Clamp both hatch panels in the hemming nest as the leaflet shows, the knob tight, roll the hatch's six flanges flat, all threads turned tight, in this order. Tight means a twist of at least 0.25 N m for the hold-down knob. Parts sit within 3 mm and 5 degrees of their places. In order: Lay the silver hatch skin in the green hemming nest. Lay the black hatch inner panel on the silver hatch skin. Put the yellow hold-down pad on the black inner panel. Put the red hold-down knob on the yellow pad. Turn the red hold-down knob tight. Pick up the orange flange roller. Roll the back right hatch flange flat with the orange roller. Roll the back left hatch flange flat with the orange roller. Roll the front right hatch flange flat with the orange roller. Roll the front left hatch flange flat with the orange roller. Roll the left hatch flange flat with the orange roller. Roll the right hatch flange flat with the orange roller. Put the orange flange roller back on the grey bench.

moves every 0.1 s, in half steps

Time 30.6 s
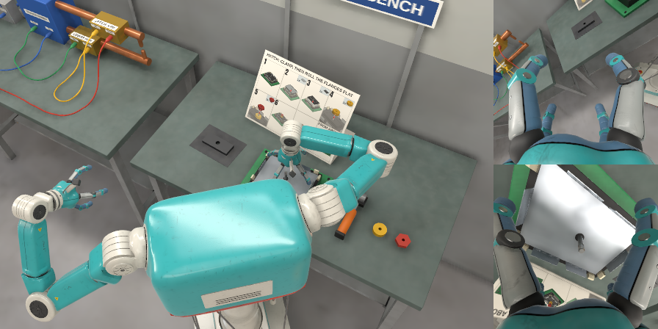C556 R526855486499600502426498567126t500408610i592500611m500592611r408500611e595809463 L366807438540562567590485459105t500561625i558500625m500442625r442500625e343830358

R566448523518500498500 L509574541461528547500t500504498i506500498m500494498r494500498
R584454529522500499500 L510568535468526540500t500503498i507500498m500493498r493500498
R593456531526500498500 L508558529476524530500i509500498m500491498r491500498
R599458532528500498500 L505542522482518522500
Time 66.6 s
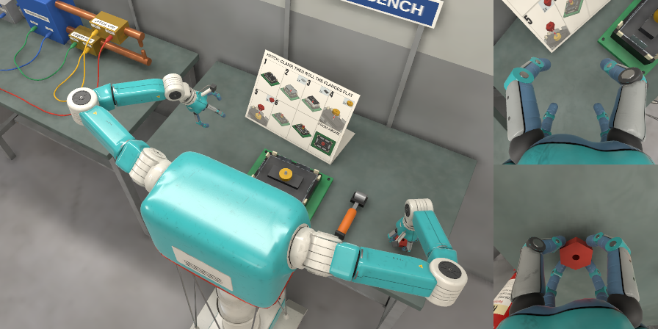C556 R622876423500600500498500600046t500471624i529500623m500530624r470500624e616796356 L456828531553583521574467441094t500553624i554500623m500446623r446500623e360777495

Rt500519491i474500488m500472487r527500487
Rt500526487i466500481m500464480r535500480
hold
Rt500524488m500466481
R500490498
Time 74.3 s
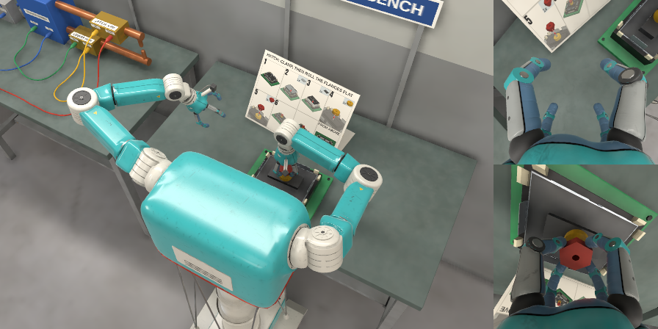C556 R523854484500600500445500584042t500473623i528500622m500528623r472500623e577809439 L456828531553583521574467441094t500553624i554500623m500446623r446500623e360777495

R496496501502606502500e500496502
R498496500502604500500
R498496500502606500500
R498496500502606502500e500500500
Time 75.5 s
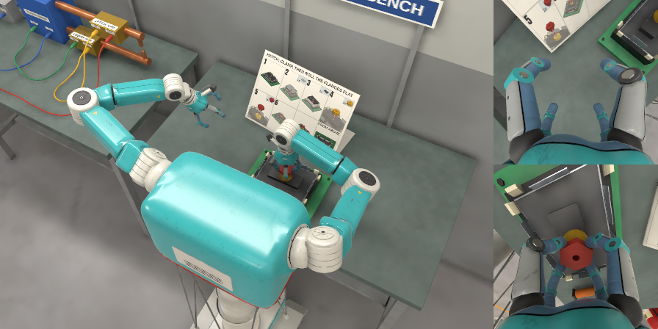C556 R523855485500600500598500482042t500473622i528500622m500529623r472500623e575814438 L456828531553583521574467441094t500553624i554500623m500446623r446500623e360778495

R498494500502568500500
R498494500502538500500
hold
hold
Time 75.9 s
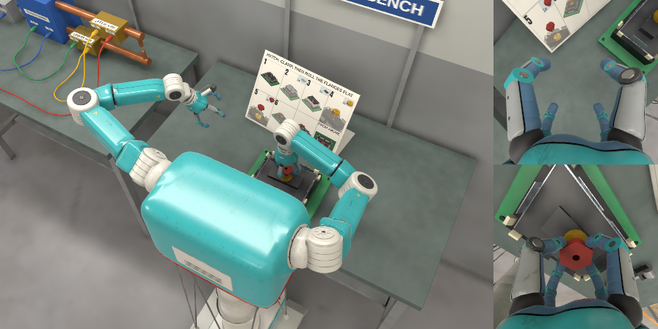C556 R523855485500600500588500452042t500473623i528500622m500529623r472500623e574816437 L456828531553583521574467441094t500553624i554500623m500446623r446500623e360778495

Rt500513495i482499493m500481492r519499493
Rt500505498i494500498m500493498r507500498
R498496498500496500500t500499500i501500500m500501500r499500500
R498496498500492500500t500498500i502500500m500502500r498500500
R498496500500474500500t500497500i503500500m500503500r497500500
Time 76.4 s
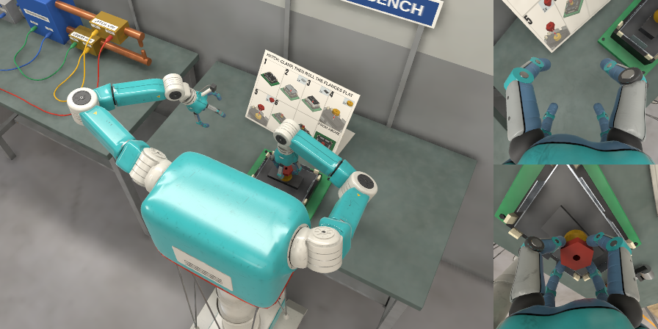C556 R523855485500600500590500456047t500471623i530500623m500532623r470500623e574816437 L456828531553583521574467441094t500553624i554500623m500446623r446500623e360777495

R500496500500452498500t500496500i503500500m500503500r496500500
R500496498500424498500t500493500i507500500m500506500r493500500
R502496498500402498500i506500500e513474503
R502498498500394500500t500496500m500503500r496500500
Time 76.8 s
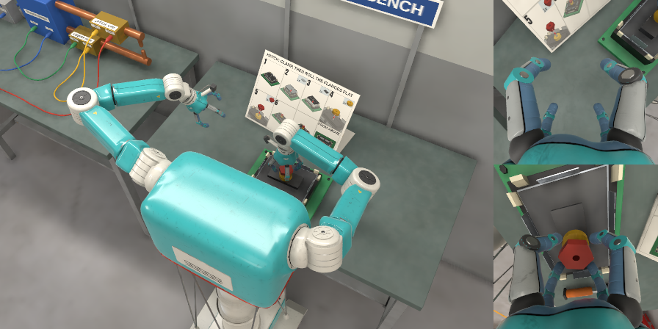C556 R523854485500600501599499515059t500464623i536500623m500537623r464500623e576812438 L456828531553583521574467441094t500553624i554500623m500446623r446500623e360777495

R500498498498392500500 L500498498
R500498498498392498500
R500496500500390498500
R500496498500390498500
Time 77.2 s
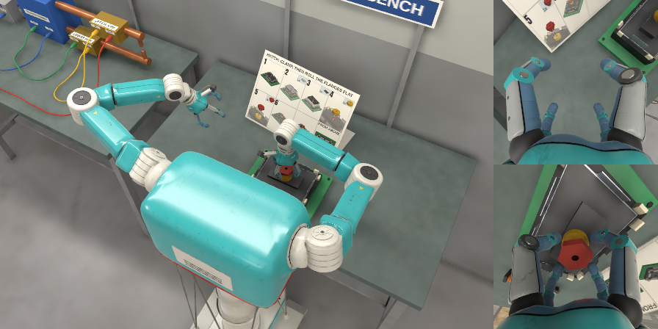C556 R523855485500600500565500576060t500464623i537500623m500537623r463500623e578808439 L456828531553583521574467441094t500553624i554500623m500446623r446500623e360777495

R500496498498390498500
R500496498498392498500
R500498500498392500500
R500498498498392500500
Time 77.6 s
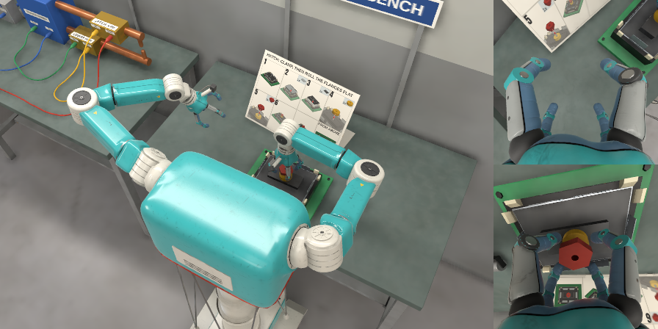C556 R523855485500600500480500598060t500464623i537500623m500537623r463500623e578804440 L456828531553583521574467441094t500553624i554500623m500446623r446500623e360777495

R500496498498392498500
R500496498500390498500
R500496498500390498500
R500496498498390498500
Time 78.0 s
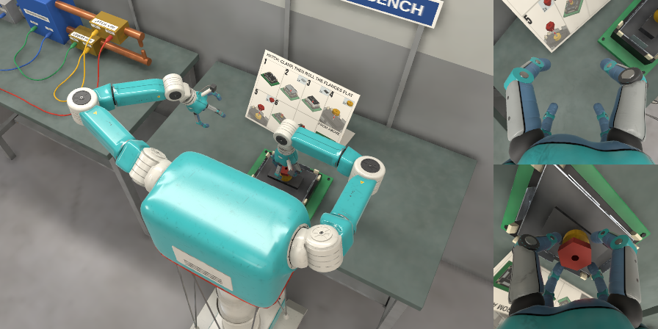C556 R523854485501600500415500552060t500464623i537500623m500537623r463500623e579800440 L456828531553583521574467441094t500553624i554500623m500446623r446500623e360777495

R500496500498392498500e501480504
R500498500498392500500
R500496498498392500500
R500496498498392498500
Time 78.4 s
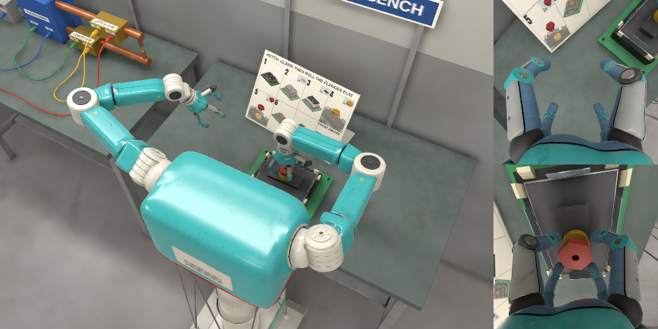C556 R523855485501600500403500474060t500464623i537500623m500537623r463500623e579797441 L456828531553583521574467441094t500553624i554500623m500446623r446500623e360777495

R498496498500390498500
R498498498500390500500
R500498498498392500500
R500496498498392498500
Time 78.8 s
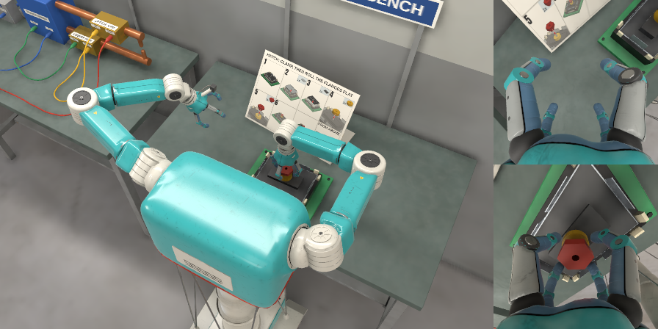C556 R523855485501600500452500412060t500464623i537500623m500537623r463500623e579795441 L456828531553583521574467441094t500553624i554500623m500446623r446500623e360777495

R500496498500390498500
R500496498498390500500
R500496498498394500500
R500496500500410500500
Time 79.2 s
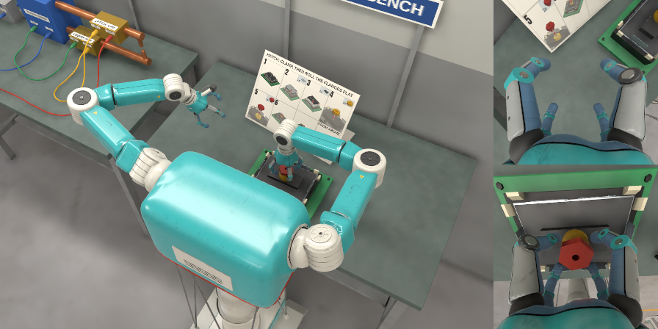C556 R523855485500600500529500404060t500464623i537500623m500537623r463500623e579793442 L456828531553583521574467441094t500553624i554500623m500446623r446500623e360777495

R500496498500430500500
R500496498500460498500
hold
hold
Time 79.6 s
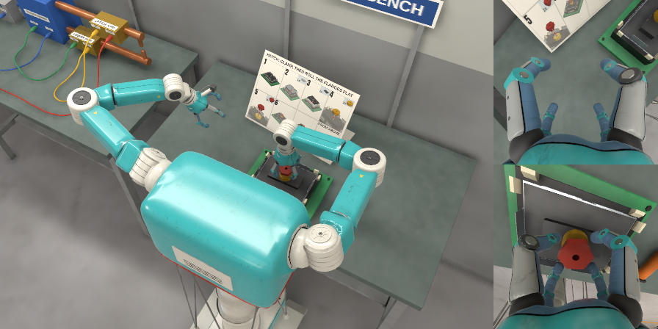C556 R523854485501600501552500415060t500464623i537500623m500537623r463500623e579792442 L456828531553583521574467441094t500553624i554500623m500446623r446500623e360777495

R500498498500502500500t500503501i496500501m500495500r504500500
Rt500511501i488500501m500488500r512500500
R500496498500504500500t500507500i494500500m500494500r507500500
Rt500508498i488500497m500488497r512500497
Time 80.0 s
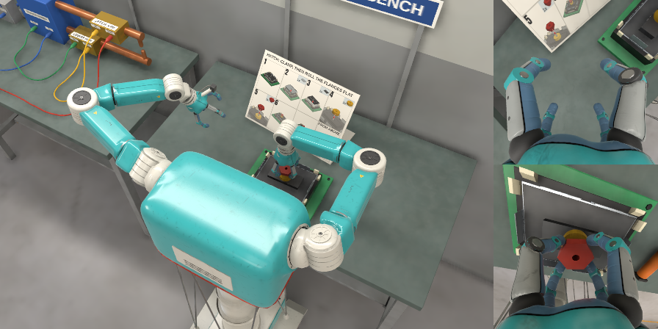C556 R523855485501600501550500414047t500470624i530500624m500530624r470500623e579792442 L456828531553583521574467441094t500553624i554500623m500446623r446500623e360777495

R500496498500504500500t500515494i479500491m500478491r521500492
R500496498500506500500t500520491i472500487m500472486r528500487
R500496498500524502500t500521491i471500486m500471486r528500486
R500496498502546502500t500521491r528500486e502496500
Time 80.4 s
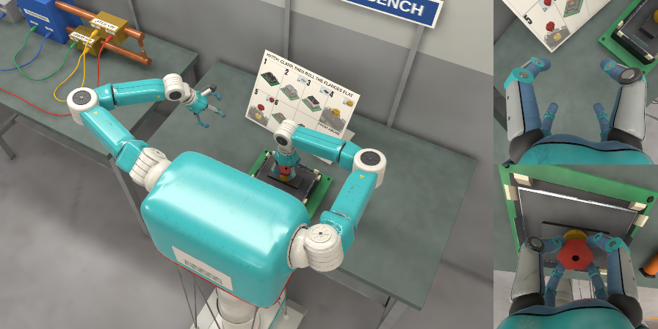C556 R523855485500600500538500408043t500472623i528500622m500527622r472500622e579793442 L456828531553583521574467441094t500553624i554500623m500446623r446500623e360777495

R500494498502574500500
R498494500500596500500
R500494500502604502500
R500494498502606502500
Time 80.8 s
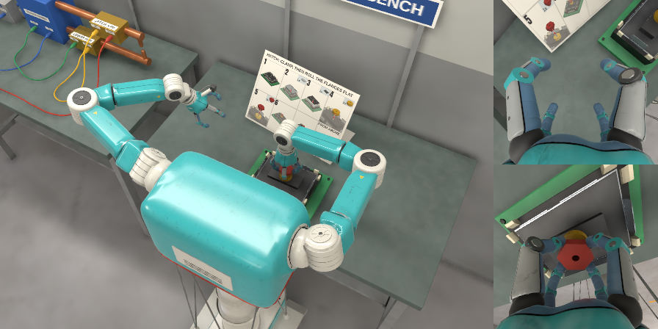C556 R523855485500600500470501405042t500472623i528500622m500527622r472500622e579794442 L456828531553583521574467441094t500553624i554500623m500446623r446500623e360777495

R500494498502606500500
R500494498502606500500
R500494498502608500500e498504500
R500494498502608502500t500520491i473500487m500473487
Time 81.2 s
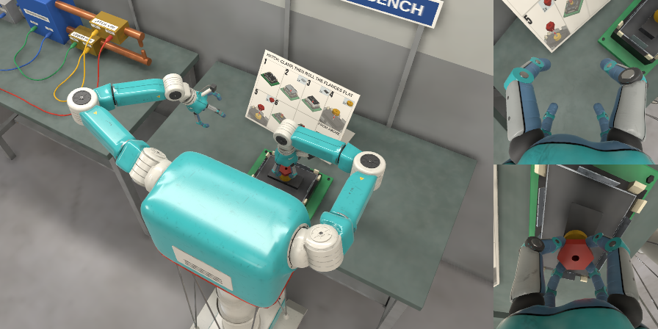C556 R523855485501600500411500455042t500472623i528500622m500527622r472500622e579796441 L456828531553583521574467441094t500553624i554500623m500446623r446500623e360777495

R500494498502606502500
R500494498502606500500
R500494498502608500500
R500494498502608500500e502506498
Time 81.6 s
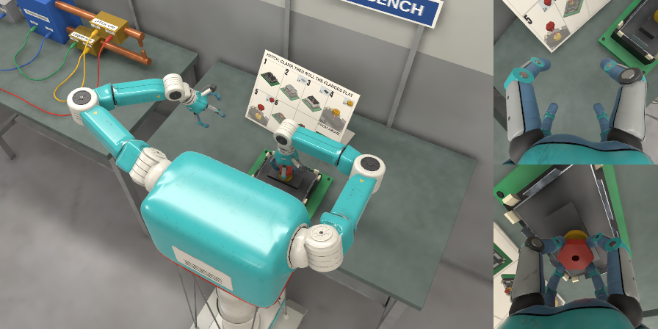C556 R523855485500600499405500533043t500472623i528500622m500528622r472500622e579799441 L456828531553583521574467441094t500553624i554500623m500446623r446500623e360777495

R500494498502608500500
R498494498502606500500
R498494498502606500500
R498494498502606500500
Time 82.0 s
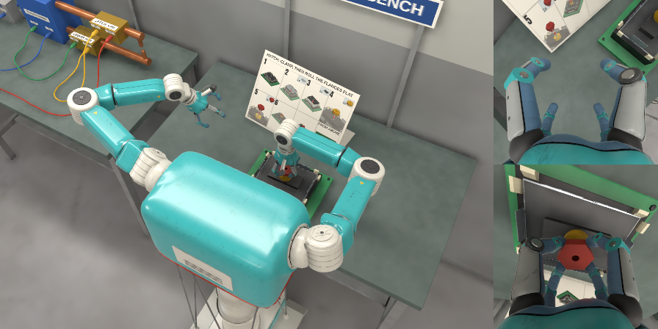C556 R523855485500600499457501590043t500472623i528500622m500527622r472500622e579801440 L456828531553583521574467441094t500553624i554500623m500446623r446500623e360777495

R498494498502608500500
R498492498504608499500
R498492498504606499500e498510498
R498492498502606502500e498510498
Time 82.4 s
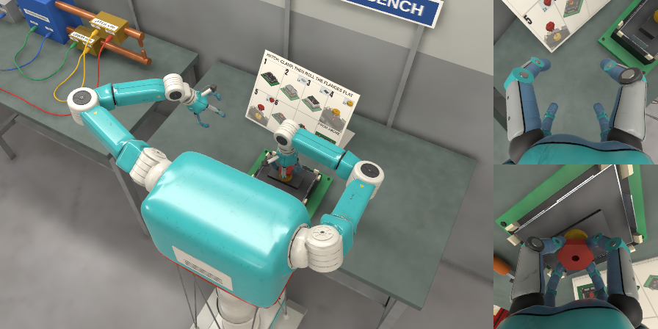C556 R523855485500600500535500594042t500472623i528500622m500528622r472500622e578805439 L456828531553583521574467441094t500553624i554500623m500446623r446500623e360778495

R498492498502606502500e497514497
R496492499502606500500e493516497
R496492499502608500500e491518498
R496492501502608502500e493520497
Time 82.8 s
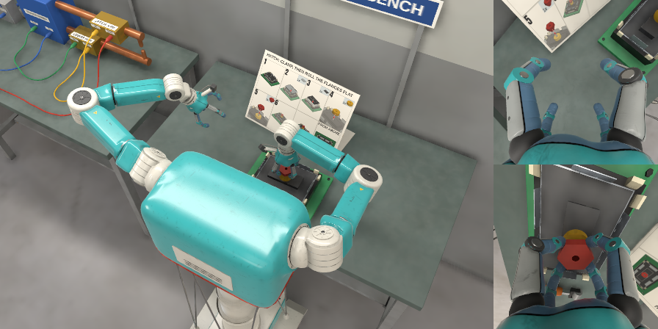C556 R523855484500600500592500540042t500472623i528500622m500528623r472500622e577809438 L456828531553583521574467441094t500553624i554500623m500446623r446500623e360777495

R496492501502606502500e491520498
R496492501502604500500i473499487m500472486r528499486e489520498
R496492501502590500500i473499487r528499486e489516498
R496492501502568502500i473499487r528499486
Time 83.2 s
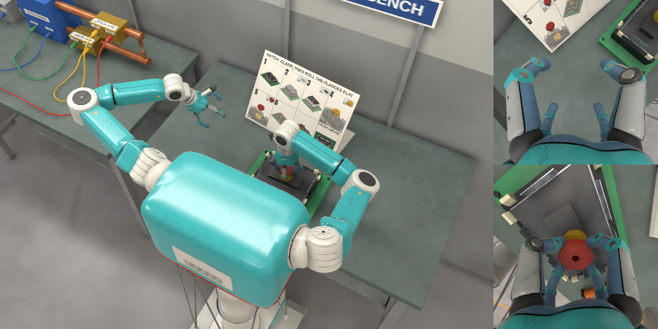C556 R523856484500600500596500472042t500472622i528500622m500528623r472500622e576814438 L456828531553583521574467441094t500553624i554500623m500446623r446500623e360777495

R496490501502538502500i473499487r528499486
R496490501500514500500i473499487r528499486
Ri473499487r528499486
Ri473499487r528499486
R498498498500500500500i473499487r528499486
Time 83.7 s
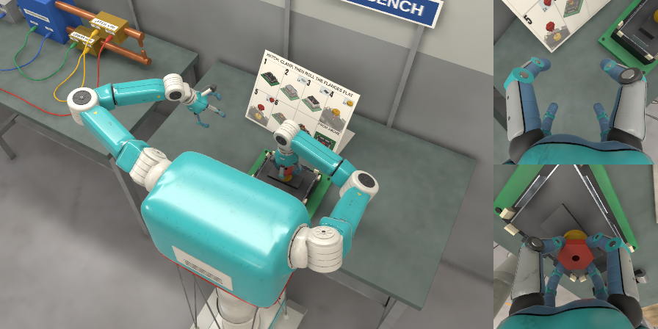C556 R523856484500600500592500460042t500472622i528500622m500528623r472500622e575815437 L456828531553583521574467441094t500553624i554500623m500446623r446500623e360777495

Ri473499487r528499486
R498496498i473499487r528499486
Ri473499487r528499486
R500498498500500500500i473498487r528499486
Ri473498487r528499486
Ri473498487r528498486
Ri473498487r528498486
Rt500519492i474498488m500473487r527498487
R498494500500498500500t500509497i487499496m500486495r514499495
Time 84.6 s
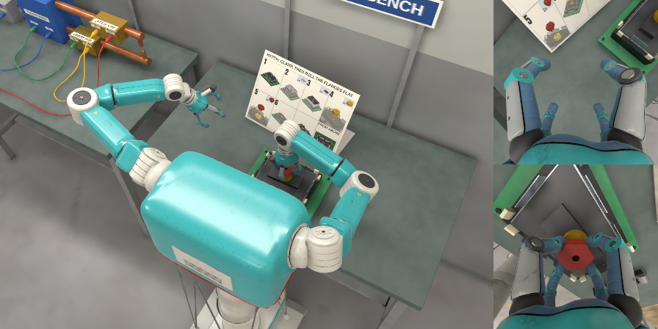C556 R523856484500600500592500460042t500472622i528500622m500528622r472500622e575815437 L456828531553583521574467441094t500553624i554500623m500446623r446500623e360777495

R496492501502496500500t500499500i500500501m500500501r500500501
R496490501502496500500t500498500i501500500m500501500r499500500
R496492501500496500500t500497500i502500500m500502500r498500500
R498494500500482500500t500497500i503500499m500503499r497500499
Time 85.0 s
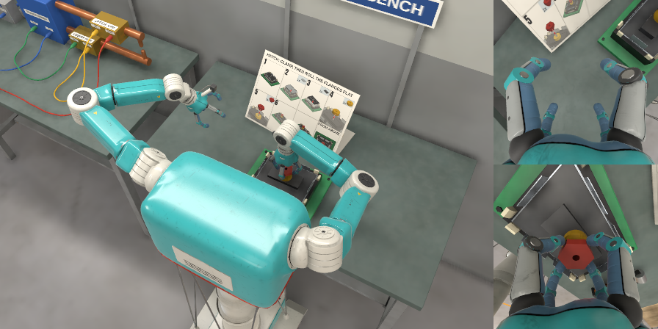C556 R523855484500600500592500462047t500470623i530500623m500530624r470500623e575815437 L456828531553583521574467441094t500553624i554500623m500446623r446500623e360777495

R498496500500462500500t500495500i506500499m500506499r493500499
R500496498500436500500t500495500i506500500m500506499r494500500
R500496498500410498500m500506499
R500496498500396498500m500503500
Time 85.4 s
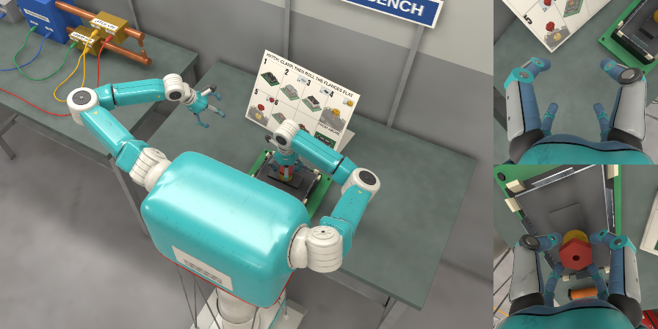C556 R523855485500600501600500507060t500464623i536500623m500537622r464500623e576812438 L456828531553583521574467441094t500553624i554500623m500446623r446500623e360777495

R500498498498392498500t500499500m500500501
R502498498498392498500m500499501
R500496500498392500500
R500496498498390500500
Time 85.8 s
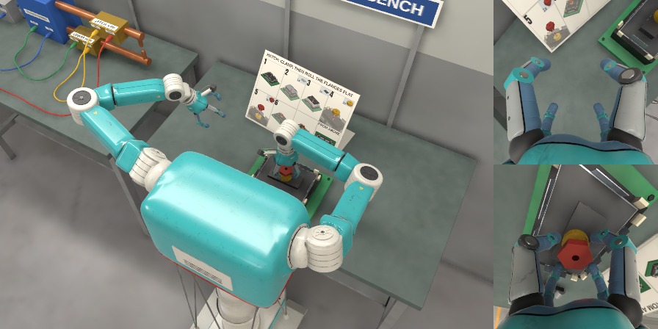C556 R523855485500600500564500577061t500463623i537500623m500538623r463500623e578807439 L456828531553583521574467441094t500553624i554500623m500446623r446500623e360777495

R500496498498390498500
R500498498500392498500
R500496500500392498500
R500496498498392498500
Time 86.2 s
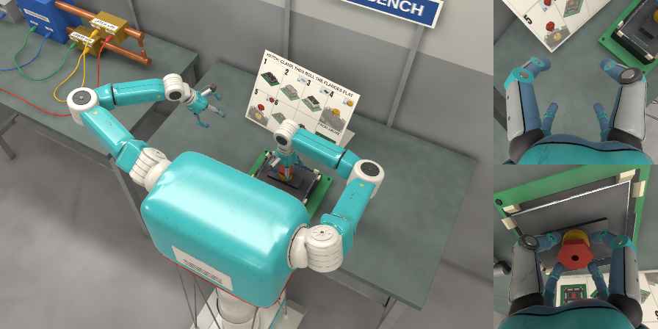C556 R523855485500600500488500599061t500463623i537500623m500537623r463500623e578803440 L456828531553583521574467441094t500553624i554500623m500446623r446500623e360777495

R500498498498390498500
R500498498498390500500
R500496498498392500500
R500496498498392498500
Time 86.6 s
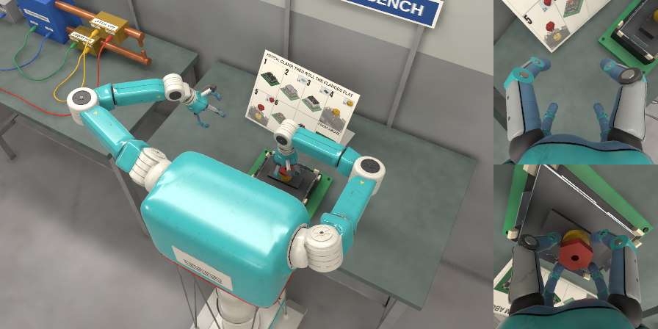C556 R523855485500600500419500559061t500463623i537500623m500537623r463500623e579800440 L456828531553583521574467441094t500553624i554500623m500446623r446500623e360777495

R500496498500390498500e503478503
R498496500500390500500
R500496500498392498500
R500498498498392498500
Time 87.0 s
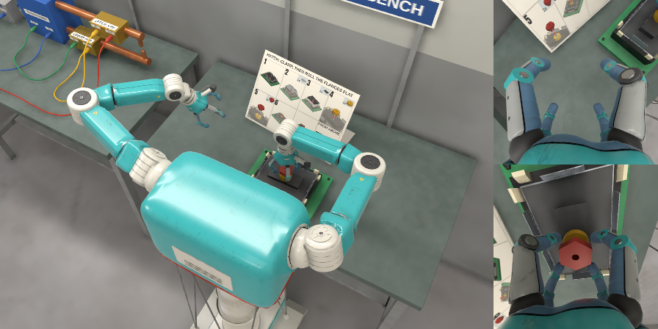C556 R523855485501600500402501482061t500463623i537500623m500537623r463500623e579796441 L456828531553583521574467441094t500553624i554500623m500446623r446500623e360778495

R500498498498390498500
R500496498500392500500
R500496498500392500500
R500496498498392498500
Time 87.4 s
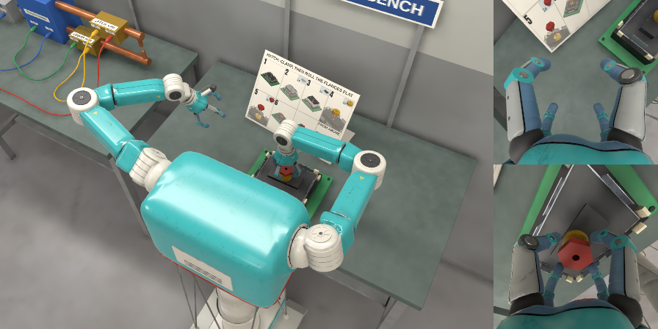C556 R523855485501600501446501416061t500463623i537500623m500537623r463500623e579794441 L456828531553583521574467441094t500553624i554500623m500446623r446500623e360777495

R500496498498390498500
R498496498498390500500
R500496498498392500500
R500496498500402500500
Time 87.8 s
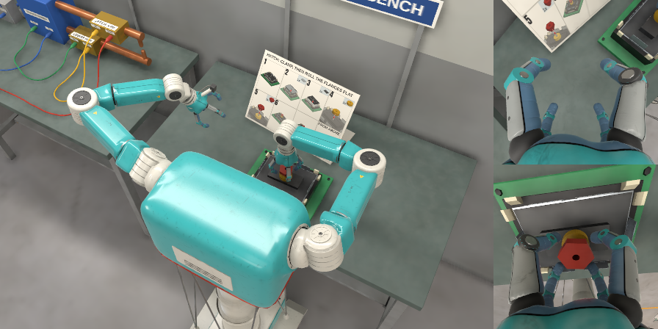C556 R523855485500600500524500403061t500463623i537500623m500537623r463500623e579793442 L456828531553583521574467441094t500553624i554500623m500446623r446500623e360777495

R500498498500420500500
R500498498500448498500
R500496500500478498500
hold
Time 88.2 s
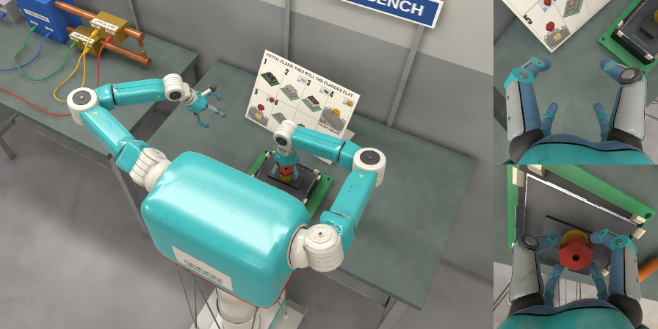C556 R523855485501600501560500420061t500463623i537500623m500537623r463500623e579792442 L456828531553583521574467441094t500553624i554500623m500446623r446500623e360777495

hold
Ri499500500m500499500r501500500
Rt500509500i491500500m500491500r509500500
R500496498500502500500t500511500i488500500m500488500r511500500
R500496498500504500500t500502500i496500499m500496499r504500499
